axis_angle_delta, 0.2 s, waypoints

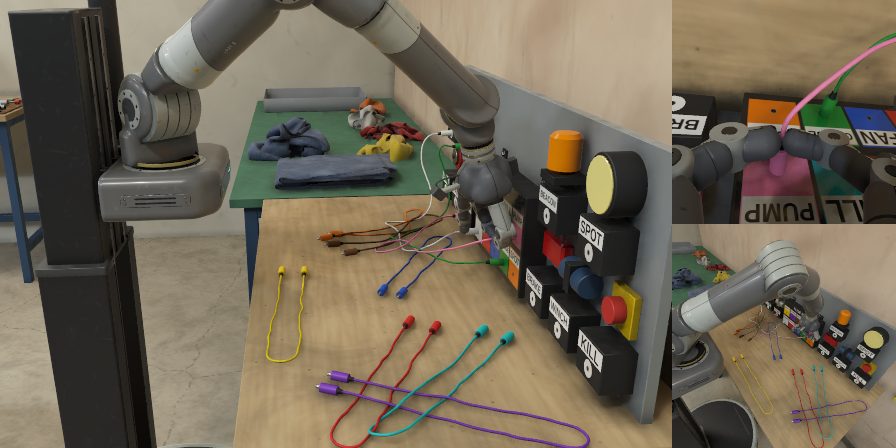R 674 -48 123, 27 13 -95, -13 99 10, 0, tips 0 -15 159, 30 95 177, 0 9 160, -30 95 176. Base. Camera 295 -1254 573, 6 95 -32, 100 -7 -1

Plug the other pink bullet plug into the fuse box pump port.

position: 1.4 0.3 0.2; rotation: -0.07 -0.79 0.61 0.7; gripper: 0.0; thumb: 0.0 0.9 -0.6; index: 0.0 0.0 0.0; middle: 0.0 -1.3 -0.8; ring: 0.0 -0.1 0.0
base: 0.0 0.0 0.0
